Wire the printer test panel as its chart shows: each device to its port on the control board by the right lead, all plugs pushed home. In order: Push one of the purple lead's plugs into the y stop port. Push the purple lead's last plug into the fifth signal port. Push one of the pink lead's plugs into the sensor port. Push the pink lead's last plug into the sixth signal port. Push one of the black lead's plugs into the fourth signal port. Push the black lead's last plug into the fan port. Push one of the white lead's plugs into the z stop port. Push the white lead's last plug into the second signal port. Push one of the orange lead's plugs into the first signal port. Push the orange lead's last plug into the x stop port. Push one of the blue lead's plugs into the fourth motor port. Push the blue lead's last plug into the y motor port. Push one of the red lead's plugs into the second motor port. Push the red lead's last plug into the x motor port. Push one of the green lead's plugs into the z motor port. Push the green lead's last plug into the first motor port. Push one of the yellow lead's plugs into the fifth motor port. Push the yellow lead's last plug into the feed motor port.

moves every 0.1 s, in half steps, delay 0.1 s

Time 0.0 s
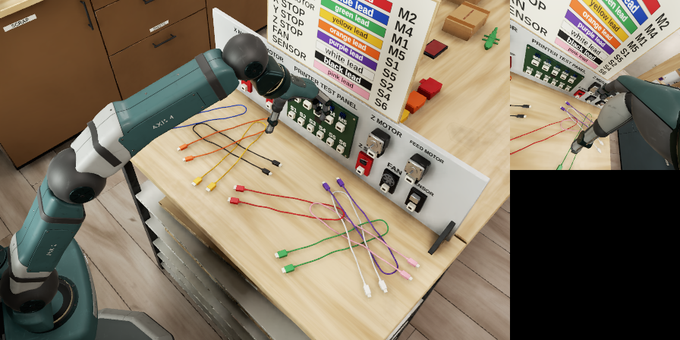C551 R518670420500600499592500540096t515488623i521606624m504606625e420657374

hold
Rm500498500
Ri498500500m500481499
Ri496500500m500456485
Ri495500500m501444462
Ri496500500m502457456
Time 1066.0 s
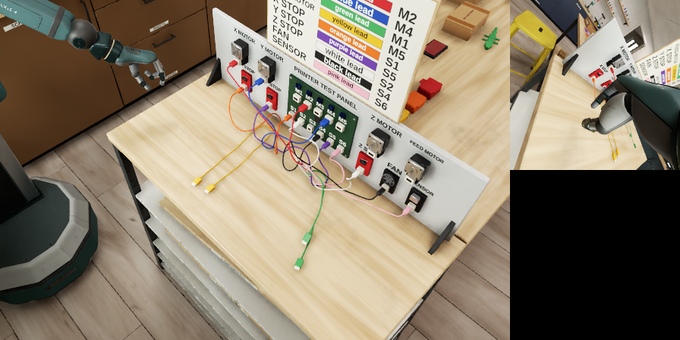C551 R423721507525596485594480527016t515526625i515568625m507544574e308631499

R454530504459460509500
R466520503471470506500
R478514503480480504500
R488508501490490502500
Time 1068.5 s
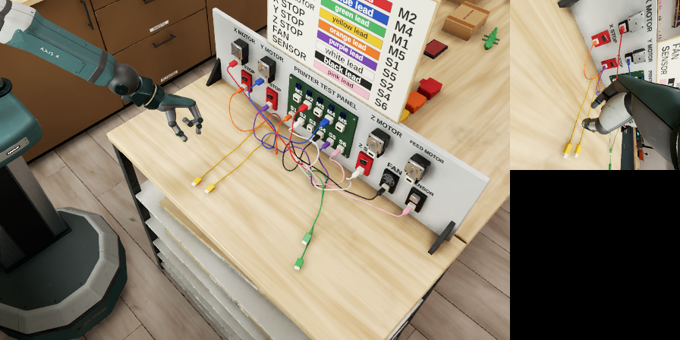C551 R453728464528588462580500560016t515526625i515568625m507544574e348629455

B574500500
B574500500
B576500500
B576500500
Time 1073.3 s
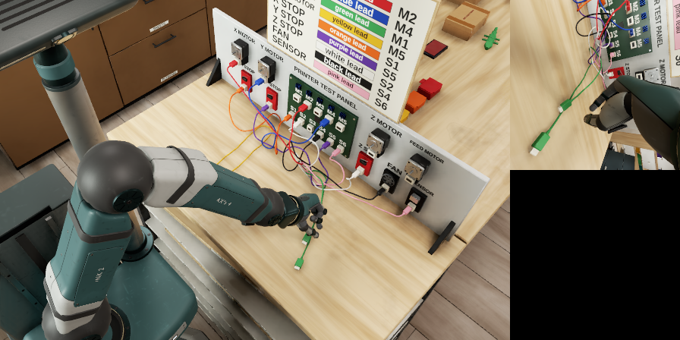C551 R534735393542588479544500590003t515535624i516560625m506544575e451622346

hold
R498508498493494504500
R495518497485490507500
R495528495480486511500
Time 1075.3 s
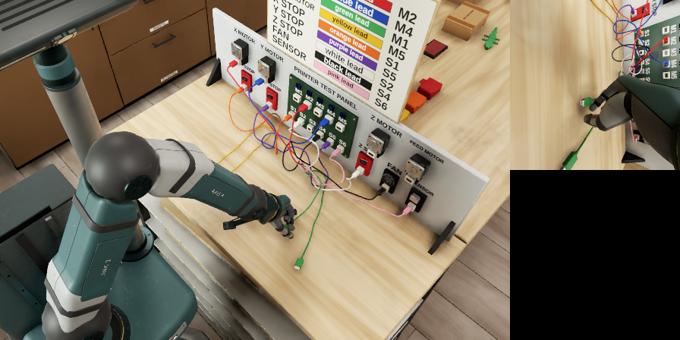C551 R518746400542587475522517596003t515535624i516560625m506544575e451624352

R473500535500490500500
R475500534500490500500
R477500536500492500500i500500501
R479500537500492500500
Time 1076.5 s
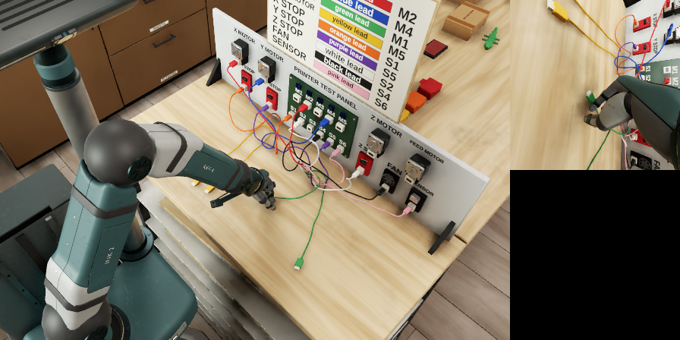C551 R508747420546587482505518598002t515534624i516559626m506544575e449626360

hold
hold
hold
hold
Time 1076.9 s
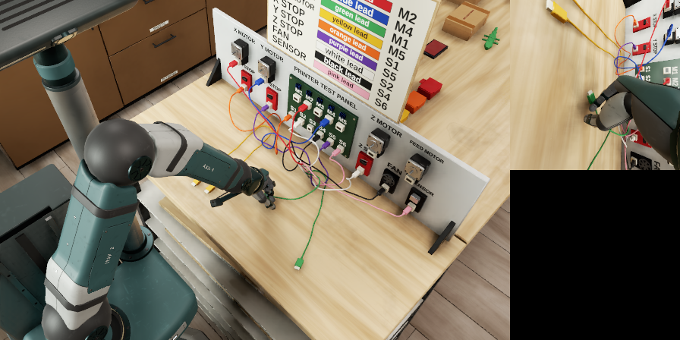C551 R507747421546587482505518598002t515534624i516559625m506544575e449626360

hold
hold
R500486500
R500472500502502500500t500493500i499508500
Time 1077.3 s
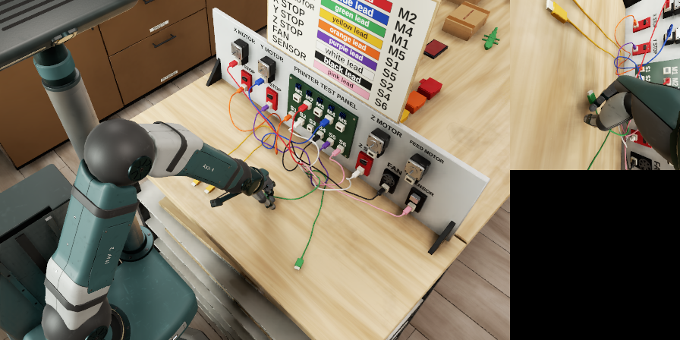C551 R507747421546587482505517598002t515534624i516559625m506544575e449626360

R507464503512508497500t500491500i499510500
R513466503520516496500
R515472505524518497500
R513480503520516498500
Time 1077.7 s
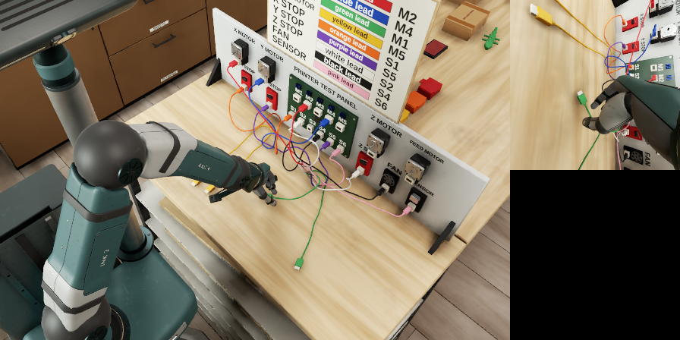C551 R509740422546588486511510599014t515527624i515567625m507544575e446623357

R507488503512510499500
hold
hold
hold
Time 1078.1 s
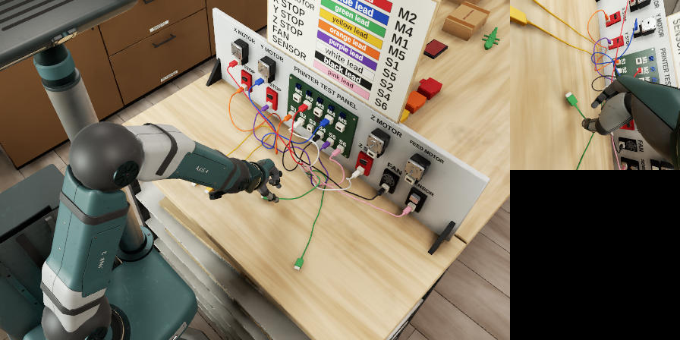C551 R510737423545589491518500598016t515526624i515569625m507544575e445623355

hold
hold
R502500500
hold
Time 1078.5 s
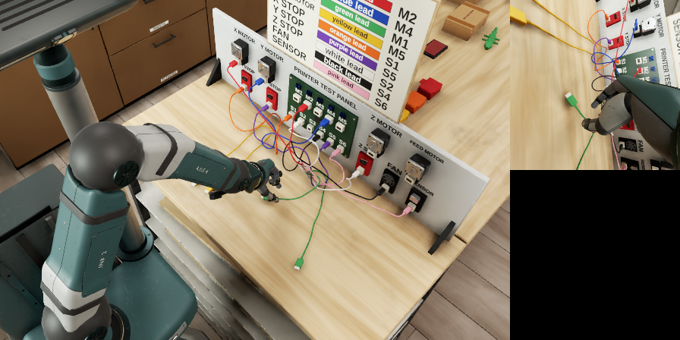C551 R510737423546589491518500598016t515526624i515569625m507544575e445623355

hold
hold
hold
hold
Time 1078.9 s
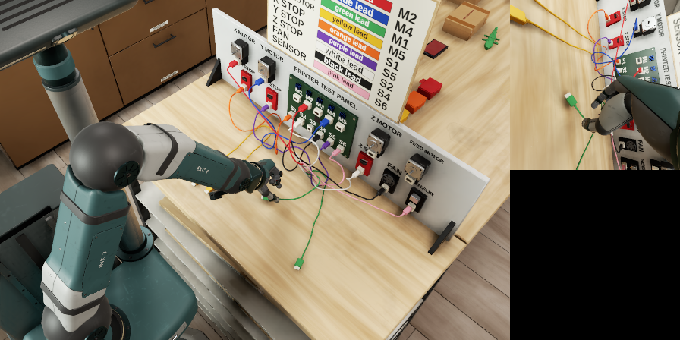C551 R511737423546589491518500598016t515526624i515569625m507544575e446623355

hold
hold
R494506501510506500500t500502500m500500499
R486512503520512500500t501506499i501496499m500500498
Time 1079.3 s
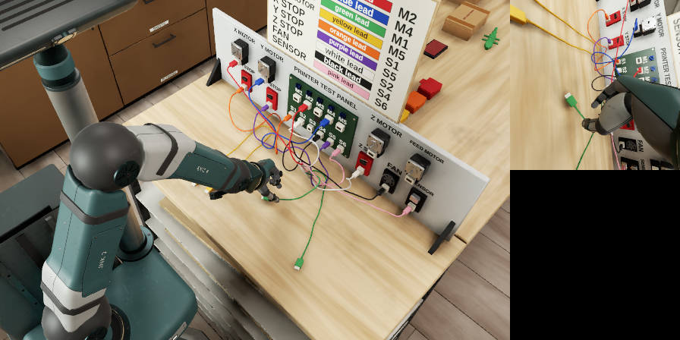C551 R511737423546589491518500598016t515526624i515569625m507544575e446623355

R477520505531516501500t500502500i500499500m500500499
R475524506535518503500t500504499i500496499m500499499
R479526505529514504500t500507498i500494499m500500497
R487524505519508502500t500499500i500501500m500500501
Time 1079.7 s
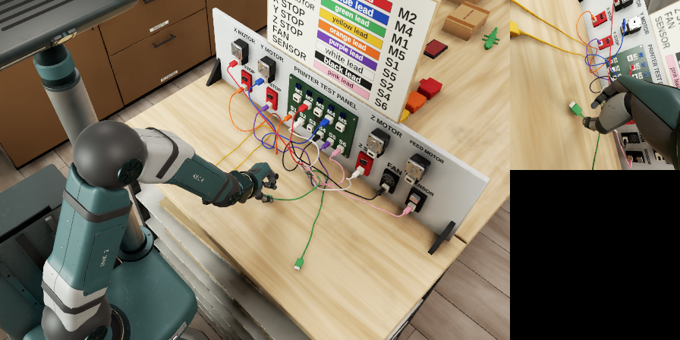C551 R507741424544590504529482594012t515529624i515567625m507544573e447624357

R495522503t500502500i500499500m499500500
R498520500t500497501i500503501m500500502
R500514500t500502500i500497500m500500499
Rt500502501i500499501m500500501
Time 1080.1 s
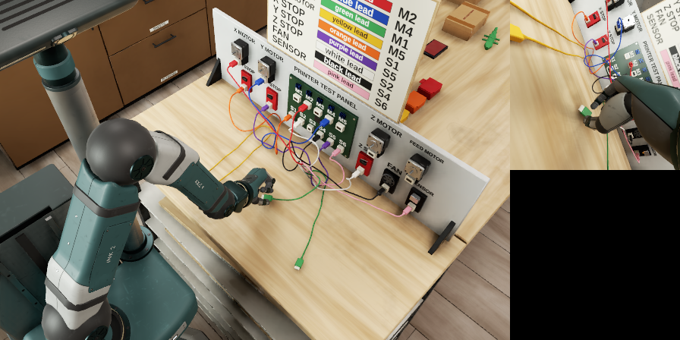C551 R505746425543590510533474591008t515531623i516565624m506544573e449627361

hold
Rt500502501i500498501
Rt500504500i500496500
Ri500495500
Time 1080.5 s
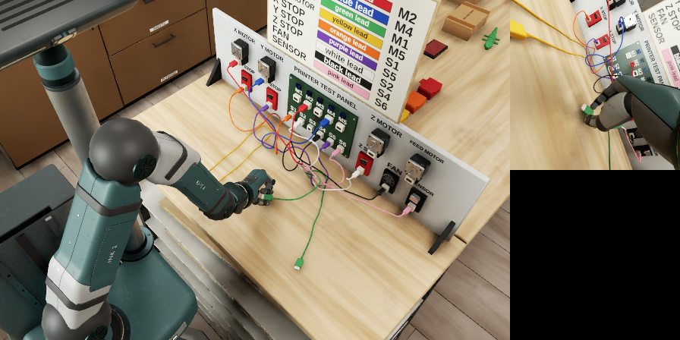C551 R505747425544590510533474591006t516533624i516564625m506544574e450627361

Rt500501500i500499500
Rt500504499i501495499
Rt500508497i501491497m500500497
Rt501511496i502489496
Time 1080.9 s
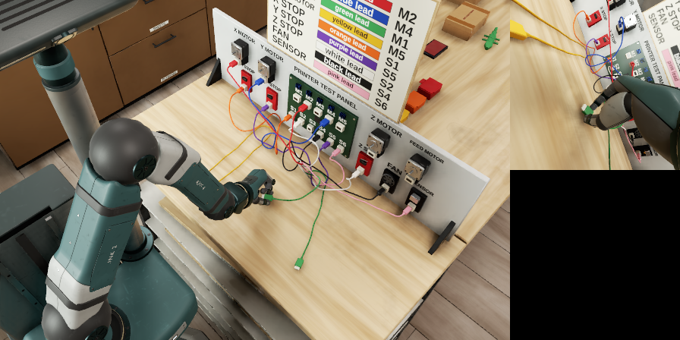C551 R505747425544590510533474591004t515534625i515562626m506544574e450627361

Rm500500497
Rt501510497i501491497m500500497
R498502498t500502500i500497500m500500497
Rm500500497
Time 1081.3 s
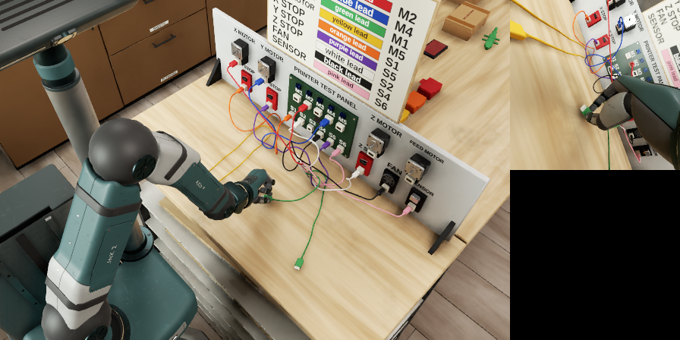C551 R505746425544589510533474591000t515539623i517558624m506544571e450627361

hold
Rt501500500i500499499m500500501
Rt500499500i500501499
Rt500496500i500503499
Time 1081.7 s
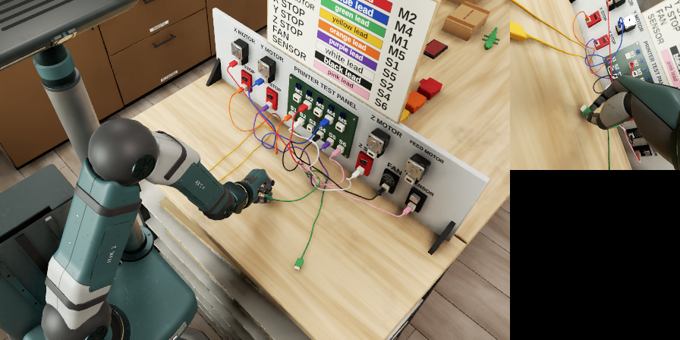C551 R505746425544589510532474591000t515539623i516558625m506544568e449627361

Rt500495500i500504500
hold
Rt501497500i500503500
Rt501497500i500501500m500500501
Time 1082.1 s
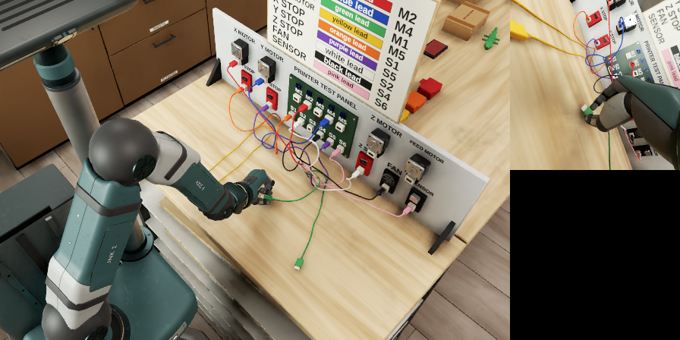C551 R505747425543590510533474591003t514535623i516562624m506544570e450627361

Rt500495501i499502501m500500502
Rt500495501i499503501m500499503
Rt500495501m500500503
hold
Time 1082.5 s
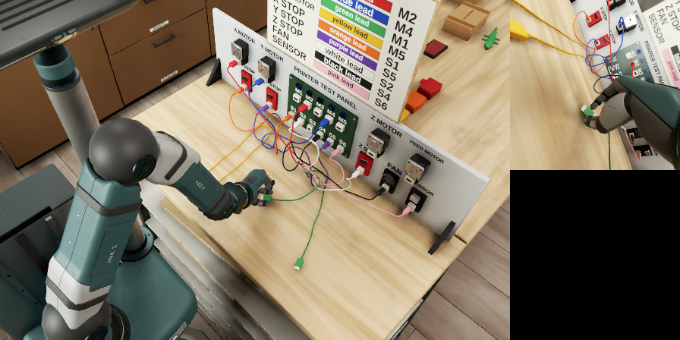C551 R505747425543590510533474591008t515531623i516564625m506544571e450627361

R500498500i500501500m500500502
R504492501495500503500t500498500
R508484500490500508500
R510480498486500509500
